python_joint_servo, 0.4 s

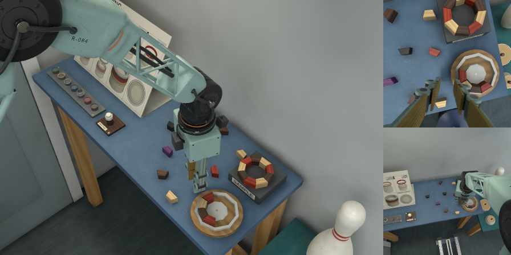R joints 5 34 108 0 38 17, 756 -70 78, 1 0 -100, -38 -93 0, 34. Torso joints 120. Base. Camera 279 -566 1069, 45 49 -75, 74 -68 0
arm.servo_j([0.095, 0.598, 1.882, -0.006, 0.655, 0.294])
arm.gripper.move(0.034)
torso.move(0.120)
base.move(0.000, 0.000, 0.000)

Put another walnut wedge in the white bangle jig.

arm.servo_j([-0.021, 0.578, 1.938, -0.007, 0.628, 0.723])
